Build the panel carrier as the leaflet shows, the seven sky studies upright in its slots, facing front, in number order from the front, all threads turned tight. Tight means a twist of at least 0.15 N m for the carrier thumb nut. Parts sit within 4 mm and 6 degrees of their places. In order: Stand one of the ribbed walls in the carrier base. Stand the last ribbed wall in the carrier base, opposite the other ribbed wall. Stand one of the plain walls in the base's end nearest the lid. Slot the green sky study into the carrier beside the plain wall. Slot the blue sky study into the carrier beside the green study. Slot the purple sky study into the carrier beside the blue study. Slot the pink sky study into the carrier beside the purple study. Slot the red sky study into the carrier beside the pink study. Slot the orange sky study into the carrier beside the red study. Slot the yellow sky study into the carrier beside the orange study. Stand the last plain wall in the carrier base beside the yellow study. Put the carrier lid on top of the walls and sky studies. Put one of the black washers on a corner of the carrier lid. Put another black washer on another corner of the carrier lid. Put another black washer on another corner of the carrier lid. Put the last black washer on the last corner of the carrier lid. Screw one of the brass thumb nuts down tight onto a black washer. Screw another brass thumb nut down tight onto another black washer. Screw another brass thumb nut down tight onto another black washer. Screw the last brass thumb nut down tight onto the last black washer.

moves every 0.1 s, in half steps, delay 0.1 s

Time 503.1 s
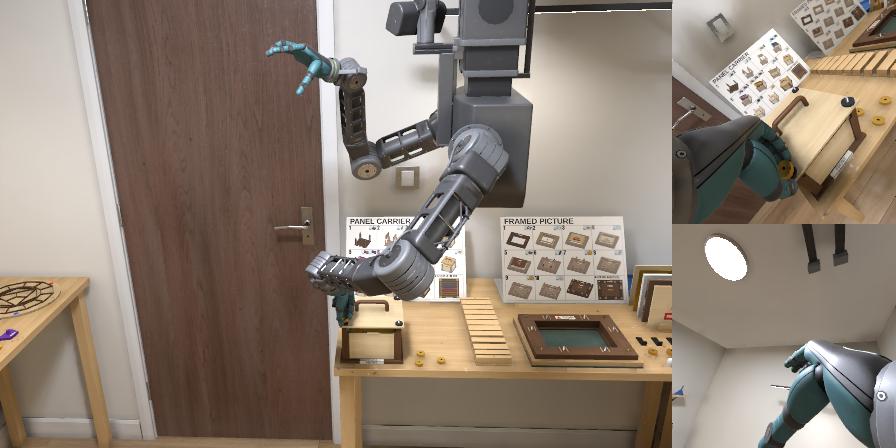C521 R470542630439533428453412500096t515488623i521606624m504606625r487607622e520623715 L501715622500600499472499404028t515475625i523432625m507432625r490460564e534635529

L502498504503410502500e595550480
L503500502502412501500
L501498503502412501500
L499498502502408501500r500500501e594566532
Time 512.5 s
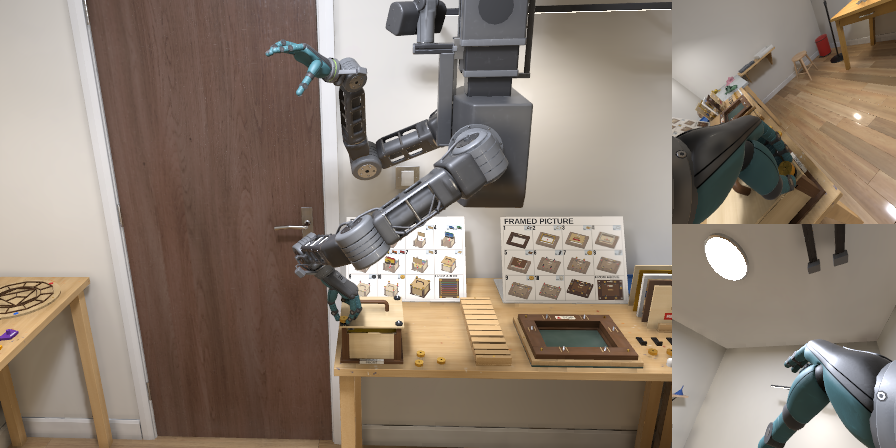C521 R470542630439533428453412500096t515488623i521606624m504606625r487607622e520623715 L501715622500600500405500530017t516469624i524437625m506437625r490457556e512632562

L500500500503426499500t500504500i500496500m500496500e519508450
L501500498503396499500
L502500497503386499500i500498500
L503500499503384499500i500499500m500499500r500501503e551506409
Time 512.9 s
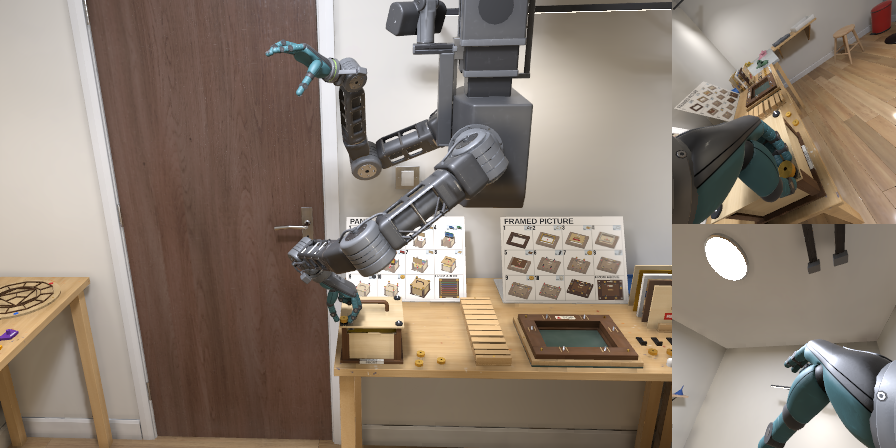C521 R470542630439533428453412500096t515488623i521606624m504606625r487607622e520624715 L501715622500600500401500486025t516473624i524434625m506433625r490457556e516633553

L501500498503386499500i500499500m500499500r500503506
L501500498503388499500t500501500i500499500r500503507
L503500499502388501500i500499500r500501506
L502500501502394501500r500500504
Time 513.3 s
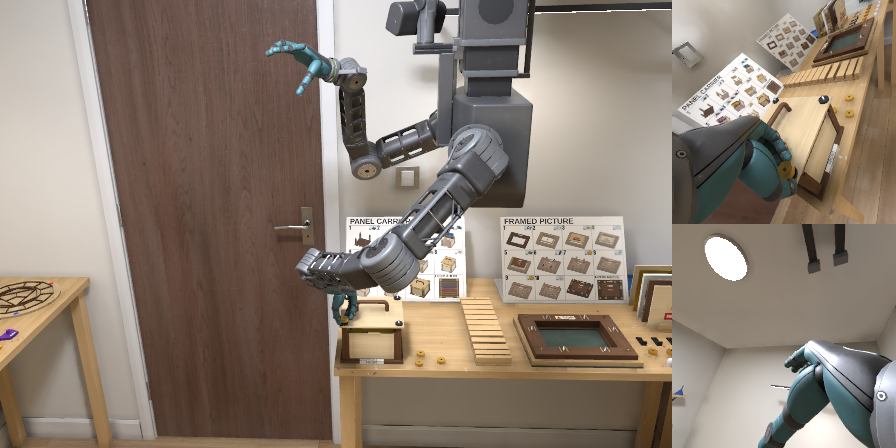C521 R470542630439533428453412500096t515488623i521606624m504606625r487607622e520623715 L501715622500600499444499417027t516474624i524433625m506432625r490460561e527634535

L502498501503404499500r500500503e572520454
L502498504504410501500e591546469
L505500503503414502500e603562487
L502500501502414501500
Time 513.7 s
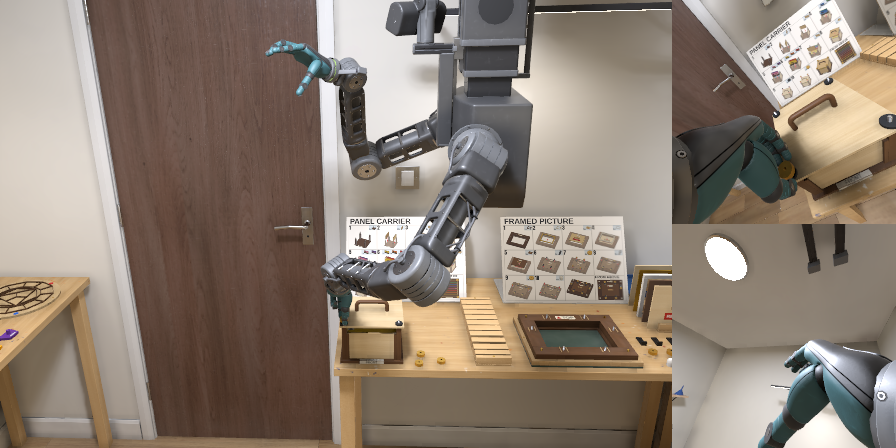C521 R470542630439533428453412500096t515488623i521606624m504606625r487607622e520624715 L501715622501600499512499401028t515474624i524432625m506432625r490460566e542638525

L500500500500412500500e593560516
L499500502501406503500
L499500502501398503500
L499500502501390503500
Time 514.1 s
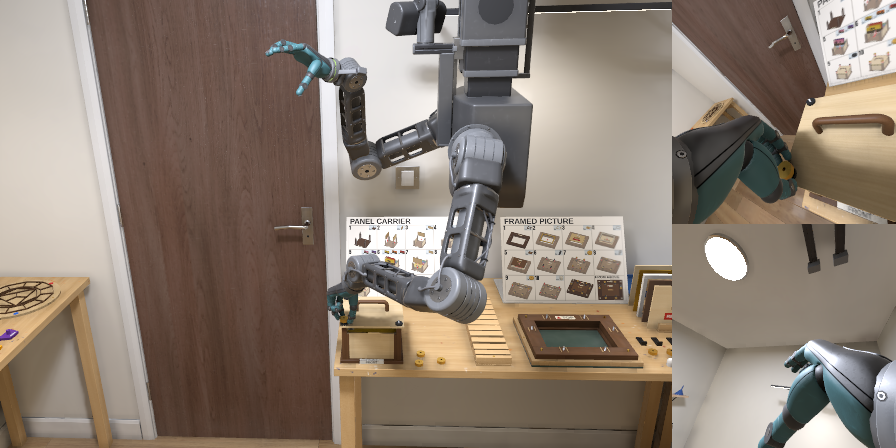C521 R470542630439533428453412500096t515488623i521606624m504606625r487607622e520623715 L502715623501600500569499428028t516474624i524432625m506432625r490460566e562651528

L497500501499386502500e593574613
L500500500499384502500
L498498499499384502500t499497501i500505500m500505500e557550642
L501500503498384499500e521534634
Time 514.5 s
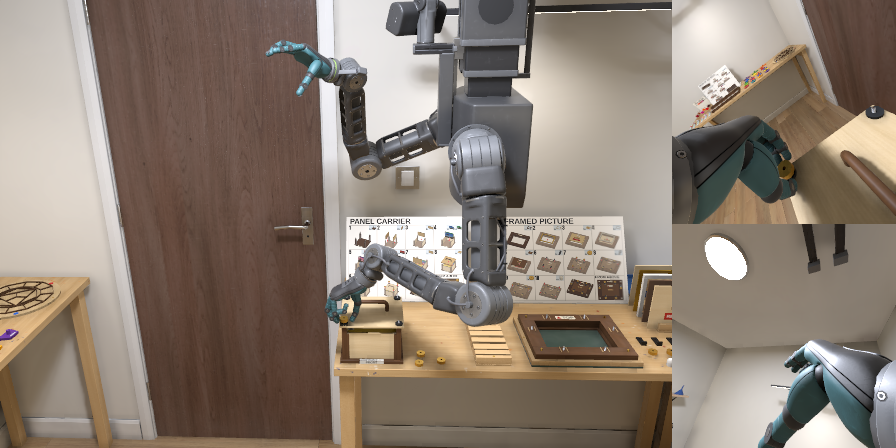C521 R470542630439533428453412499096t515488623i521606624m504606625r487607622e520623715 L501715623500600501599500510028t516474624i524432625m506432625r490460566e584668557

L501500503498394499500t500496500i500505500m500505500e490520619
L499498502497432501500t500497499i499502499m500502499
L502498501497482501500t501487496i499506498m500506497r500500498
L503500499497542501500t502479493i498510497m500510496r500500497
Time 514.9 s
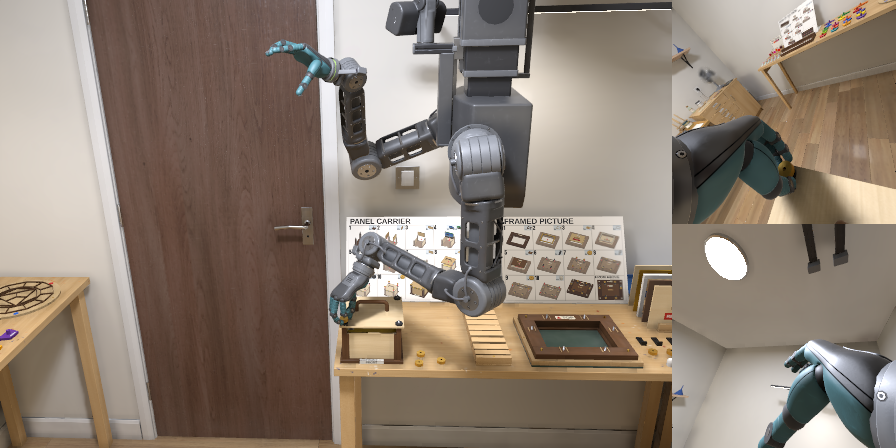C521 R469542630439533428453412499096t515488623i521606624m504606625r487607622e520623715 L501715623500600501577500564020t515471624i524436626m506436626r490460566e583671572

L501502498497588501500t503473489i498515495m499513494
L501500498500608500500t503473489i498516495m499514494r500500497
L501500498500614500500i498516494r500500497
L501500498500616500500t501475490i497515495
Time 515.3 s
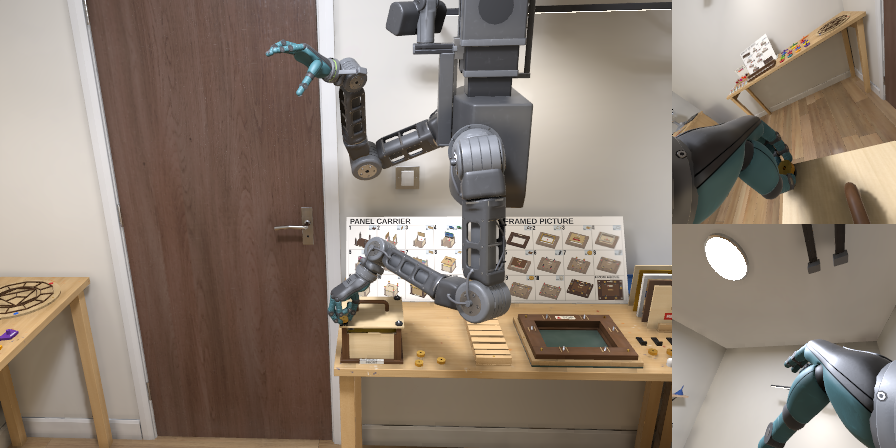C521 R470542630439533428453412500096t515488623i521606624m504606625r487607622e520623715 L501716623500600500598500519015t517467623i524437625m505438624r490460563e581668555

L500500500500614500500t500477491i497513495m501511495r500499497
L502500501500610500500t500480493i497512496m501510496
L502500501501606498500t499484495i498510497m501508498r500499497
L502500501501598498500t499485495i499508497m501507497
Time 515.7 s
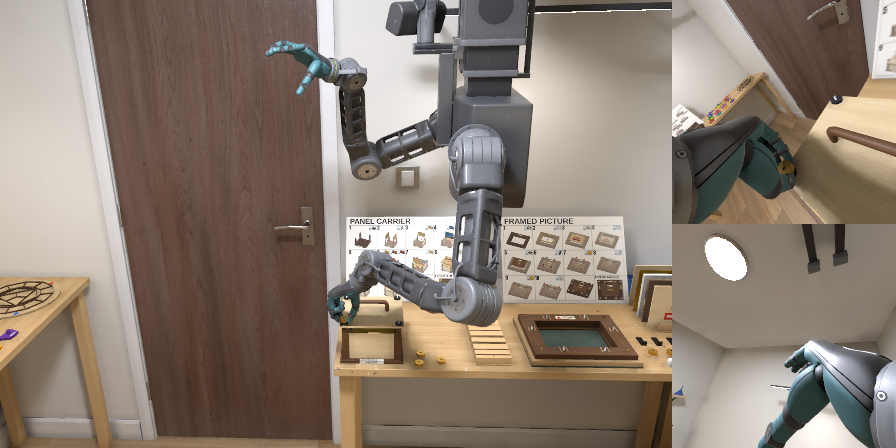C521 R470542630439533428453412500096t515488623i521606624m504606625r487607622e520624715 L502716623499600499575500433015t516467623i524438625m505437625r490459559e561651528

L500500500501590498500t500487496i499507498m501507498r500499498
L500500500501586498500t500488497m500506498
L500500500501584498500t501489497i498506499r500499499e416452506
L500502500500584500500r500499499e418458517
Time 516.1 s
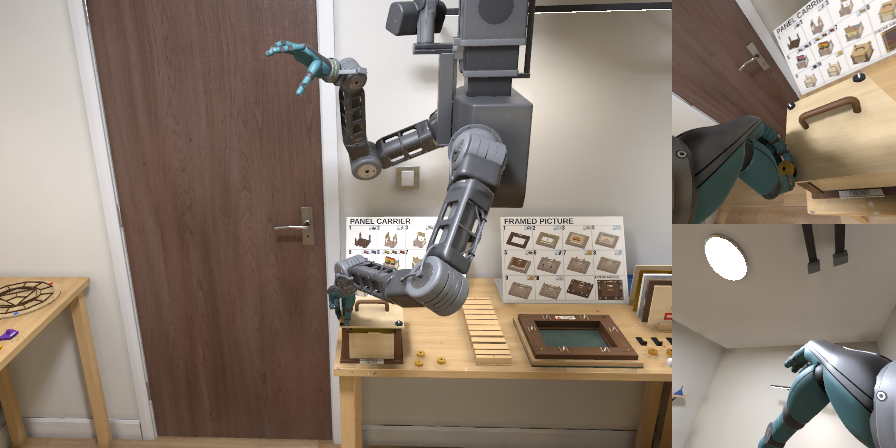C521 R470542630439533428453412500096t515488623i521606624m504606625r487607622e520624715 L501716622500600499526499403016t514469624i524438625m506437625r490458557e547641524

L500502500498588499500m500505498e424470534
L500502500498596499500t500490497i499505498m501504498
L500502500498604499500t499491497
L500502500498610499500
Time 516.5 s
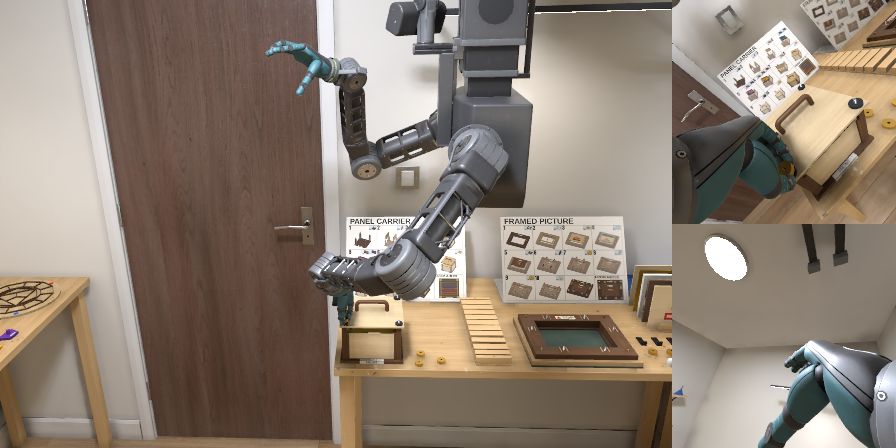C521 R470542630439533428453412500096t515488623i521606624m504606625r487607622e520623715 L501715622499600500462499407016t516468624i524437626m505437625r490457556e532635530

L501500503498614499500t499489497i499507498m500506498
L501500503498614499500t500484495i498509497m500508497e441494591
L501500503497614501500t501481494i498510497m500509497
L499500504497614501500i498509497m500508497e452482589
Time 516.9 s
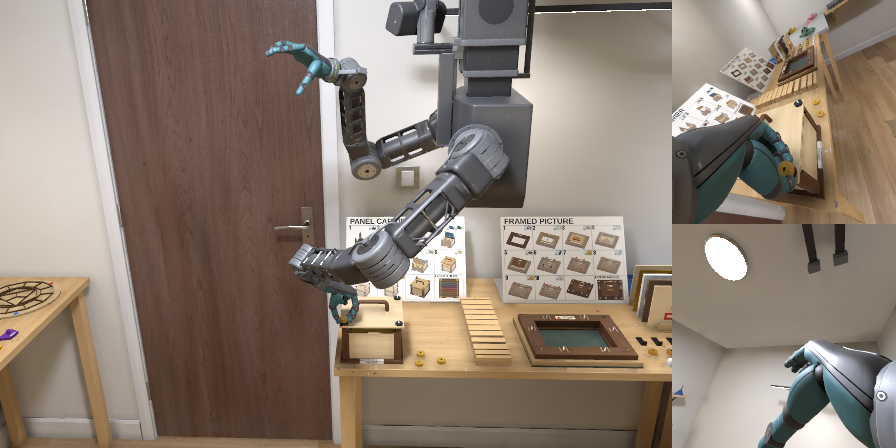C521 R470542630439533428453412500096t515488623i521606624m504606625r487607622e520624715 L501716622500600501407500464016t515469624i524438625m506438625r490457556e520635547

L501500503497600501500t501482494
L501500503497560501500t500483494i498508497m500507497
Lt499485495m500506497
Lt499486496i499508498m500506498
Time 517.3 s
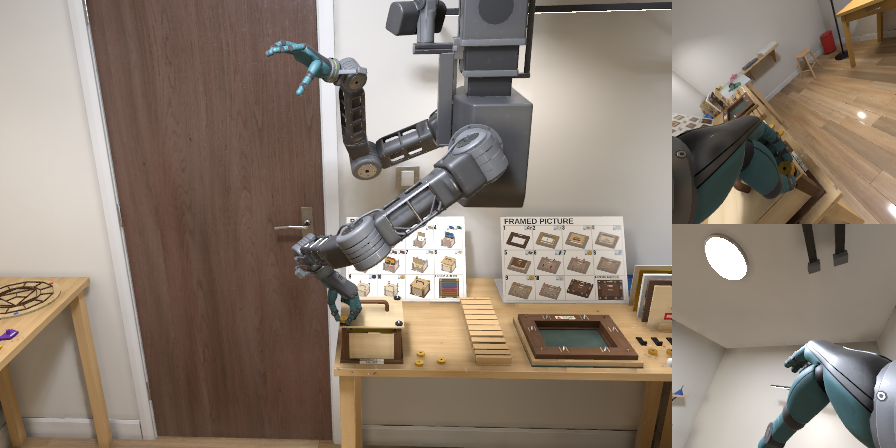C521 R470542630439533428453412500096t515488623i521606624m504606625r487607622e520623715 L500715622500600500405500530016t516468624i524438625m506438625r490457556e513632562

hold
Lt499485495
Lt499486496i498507498
Lt499488496i498506498m500505498
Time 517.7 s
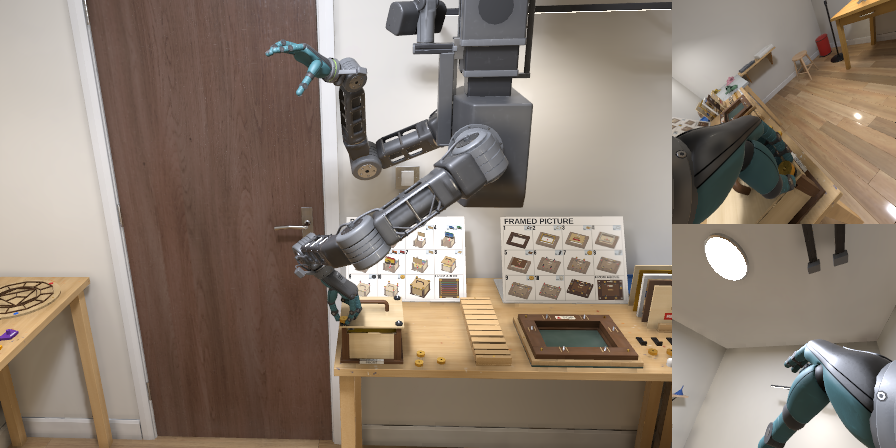C521 R470542630439533428453412500096t515488623i521606624m504606625r487607622e520623715 L500715622500600500405500530016t515468624i525438625m506438625r490457556e513632562

Lt499490497i498505498m501504498
L503502502t498491497
hold
Lt499488496i499506498
L501500503t499486496i499507498m500505499
Lt499494498i499503499m500502499
L501498503500498500500t500501500i500499500m500499500
L502498501500466500500t500503500i500497500m500497500e505498479
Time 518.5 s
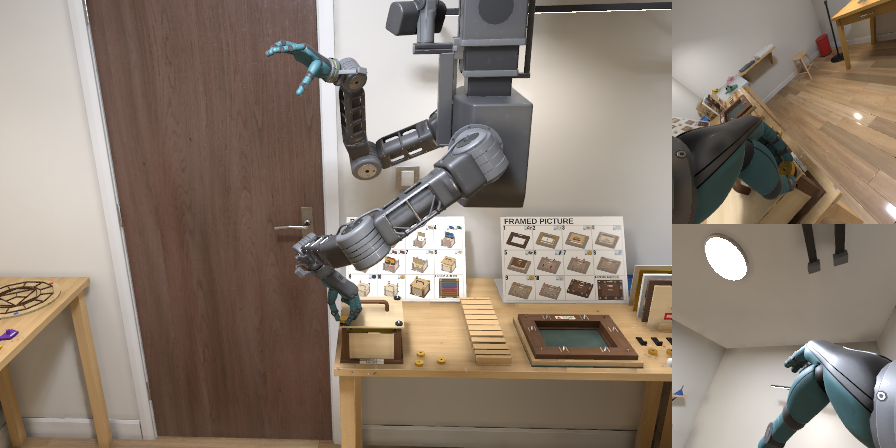C521 R470542630439533428453412500096t515488623i521606624m504606625r487607622e520623715 L501716623500600500405500530017t515469624i524437625m506437625r490457556e513632562

L500498500503422499500t500504500i500496500m500496500
L501500496503394499500
L503502495501386498500r500500501e545510412
L502500497501386498500m500499500r500501505
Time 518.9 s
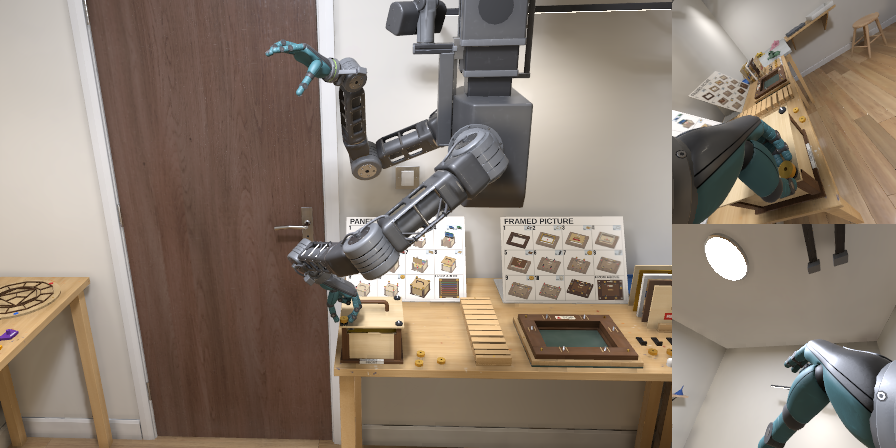C521 R470542630439533428453412500096t515488623i521606624m504606625r487607622e520623715 L501715623500600500404500473025t515473624i524433625m506433625r490457556e517634552

L499500497502386501500t500501500i499499500m500499500
L501500498502386501500r500501505e557494415
L503500499504388501500r500501505
L502500501504396501500r500501505e564502437
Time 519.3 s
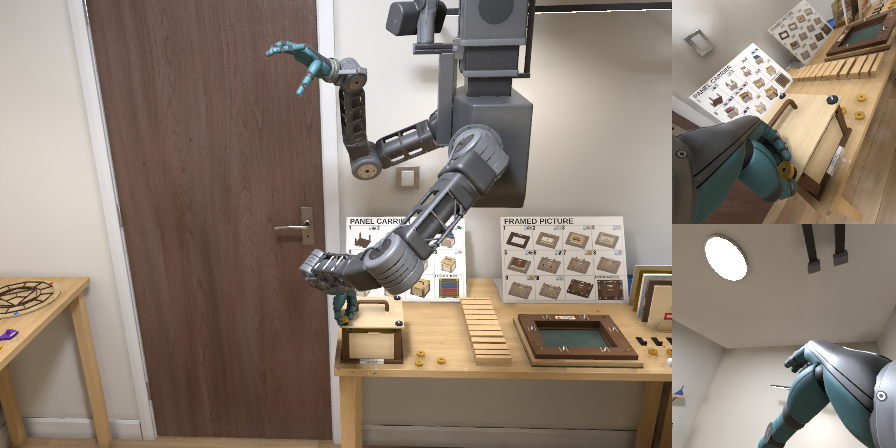C521 R470542630439533428453412500096t515488623i521606624m504606625r487607622e520624715 L501715622500600499464499407027t515474624i523432625m506432625r490459562e530633531

L504500501503406499500r500501504e578526456
L505500503503410499500e591548472
L502500501502412501500e602562489
L500500500501414503500
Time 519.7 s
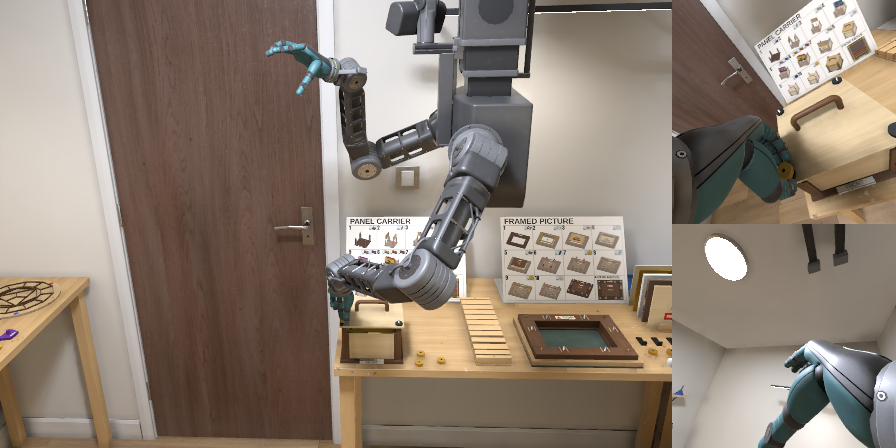C521 R470542630439533428453412500096t515488623i521606624m504606625r487607622e520623715 L502716623501600500521499402027t515474624i523432625m506432625r490460566e543638525

L500500500501412503500
L499500502501404503500
L501500503502396501500
L499500502502390501500
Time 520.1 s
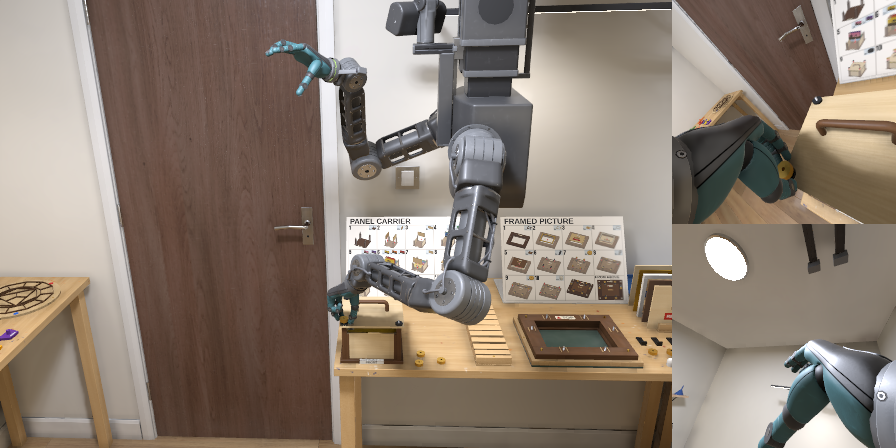C521 R470542630439533428453412500096t515488623i521606624m504606625r487607622e520623715 L502716623501600500577499436027t515474624i523432625m506432625r490460566e562651528

L498500499499386502500
L498500499497384501500
L499500502497384501500t500497500i500504500m500504500e554548645
L499500502497384501500e504532623
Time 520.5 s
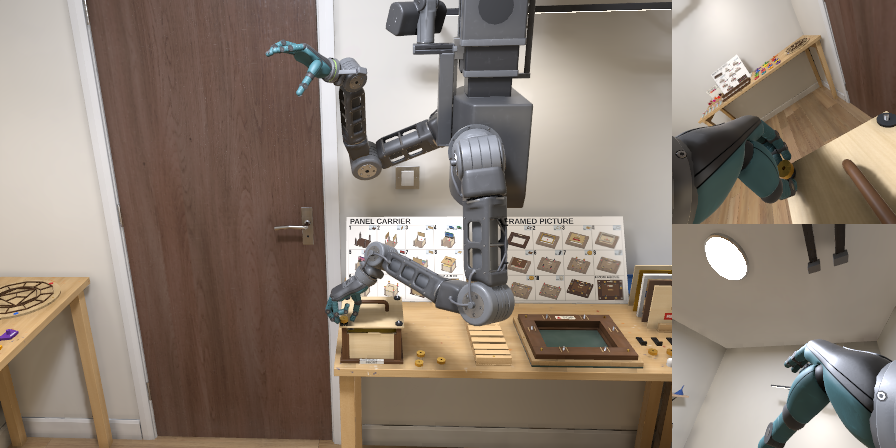C521 R470542630439533428452412499096t515488623i521606624m504606625r487607622e520623715 L502716623501600501599499512027t515474624i523432625m506432625r490460566e581666551

L499498502499396502500i500504500m500504500e471518594
L500498500499436502500t500497501i500499500m500499500
L503498499497488501500
L504502498497546501500t500501500i500501500m500501500
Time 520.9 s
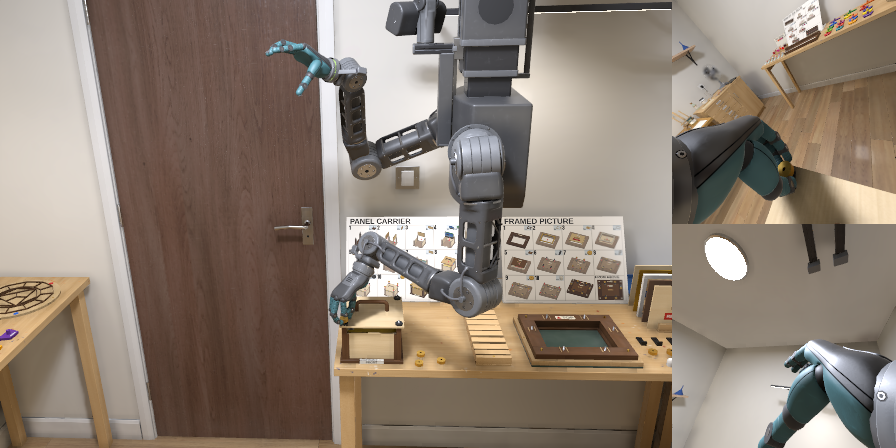C521 R470542630439533428453412500096t515488623i521606624m504606625r487607622e520623715 L501715623500600500577500564022t516470625i524434625m507433625r490460566e580671570

L501502498498590499500t501486495i499510498m499510497r500500498
L502502497498610499500t503471488i498518495m499518494r500500497
L502500501500616500500t503467485i497520493m499518492r500500497
L502500501500616500500t503470486i497517494m500515493r500500497
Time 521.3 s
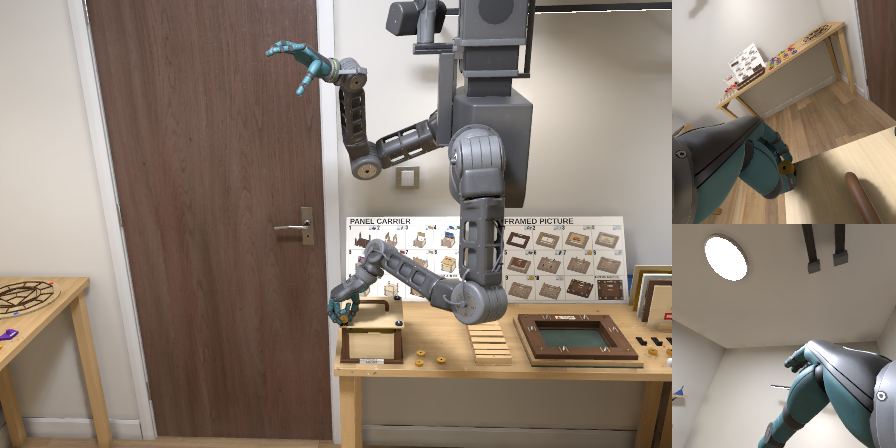C521 R470542630439533428453412500096t515488623i521606624m504606625r487607622e520624715 L501716623500600499600500507015t516467623i524437625m506437625r490459564e578667553

L502500501500614500500t502472488i498515494r500500497e420426386
L503500502500610500500t502476490i498514495m500513495r500500497
L503500502501606498500t501481493i498511496m500510496r500500497
L503500502501596498500t501485495i498508498m500508497r500499497
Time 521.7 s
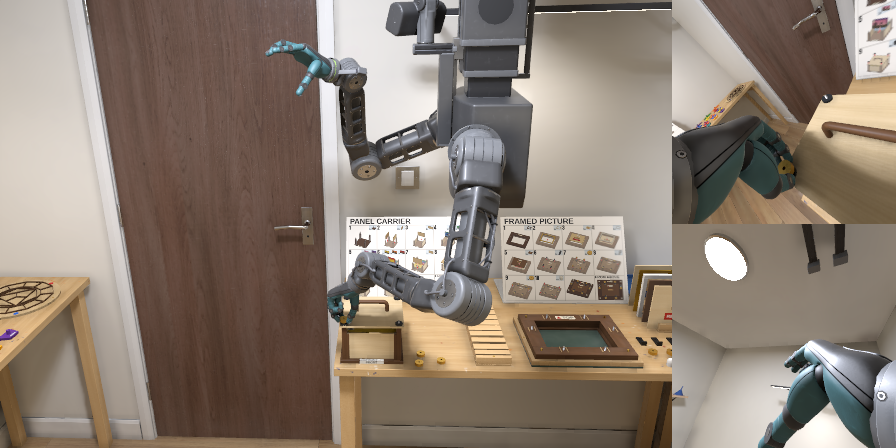C521 R469542630439533428453412500096t515488623i521606624m504606625r487607622e520624715 L501716623499600499573500432015t515467623i524438625m506437625r490459560e563653529

L502500501501586498500t502488496i499506498m500507497
L502500501501582498500t502490497i499505499m500506498r500499498
L501500498499582497500t501491498i499504499m500505499r500499498
L500500500499582497500t501489497i499505499m501505498
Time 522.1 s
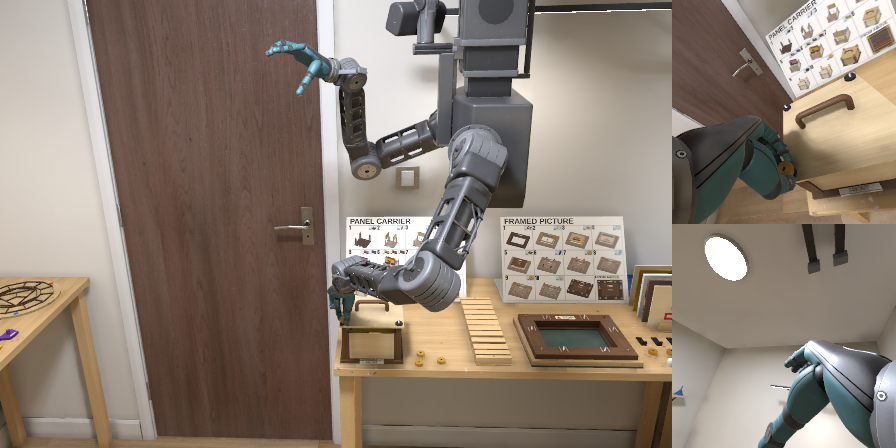C521 R469542630439533428453412500096t515488623i521606624m504606625r487607622e520624715 L501716622499600499518500402017t516469624i524438625m505437625r490458557e545639524

L500500500498586499500t501486496i499507498m501507497r500499499
L500500500498598499500t501487496m500506497
L502500501498610499500
L502500501500614500500t500489497i499506498m500506498
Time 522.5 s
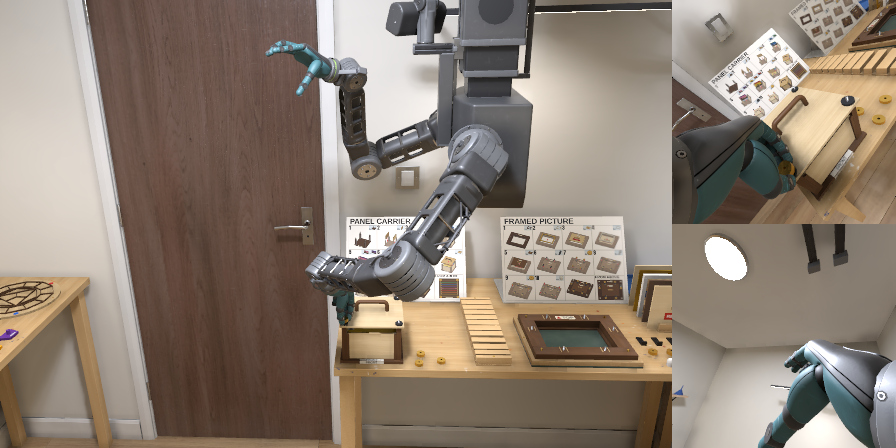C521 R470542630439533428453412500096t515488623i521606624m504606625r487607622e520624715 L501716622499600499444499417016t516468624i524438625m506437625r490457556e530637535

L501500503498614499500t500488496
L501500503498614499500
L501500503497614501500t501487496
L501500503497614501500e450478585
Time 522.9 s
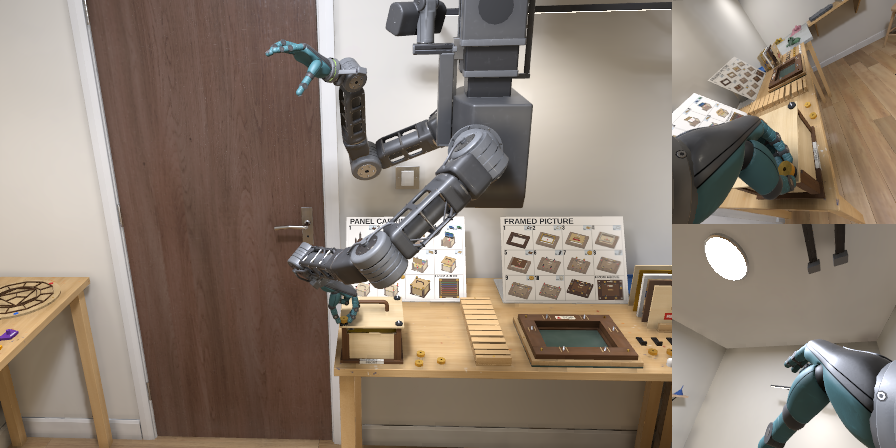C521 R470542630439533428453412500096t515488623i521606624m504606625r487607622e520624715 L501716622500600501401500485017t516469624i524438625m506438625r490457556e518637552

L498500503497598501500t501485496i499506498
L499500502497556501500
Lt499487496
Lt499488496
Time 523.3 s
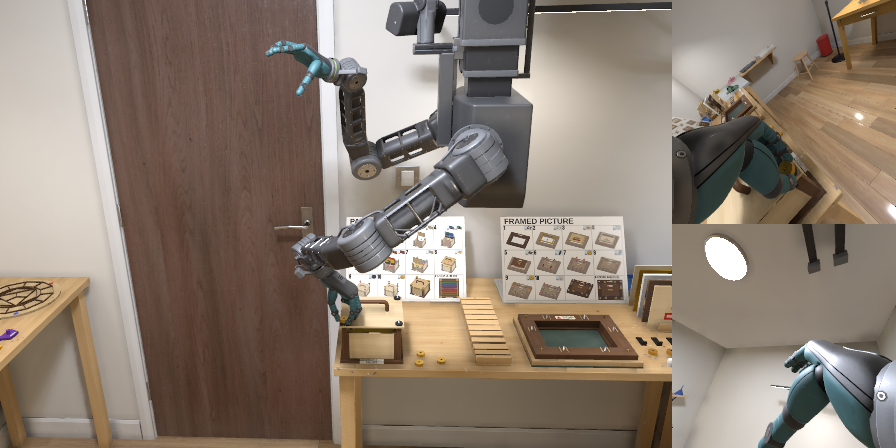C521 R470542630439533428453412500096t515488623i521606624m504606625r487607622e520624715 L501716623500600500405500530016t517469624i524438625m506437625r490457556e513634562

Lt499489496i498506498m500505498
Lt499493498i499504499m500503499
L500498500502498501500t500499500i500501500m500501500
L500496500502480501500t500501500i500498500m500498500
L498498499502440501500t500503500i500496500m500496500
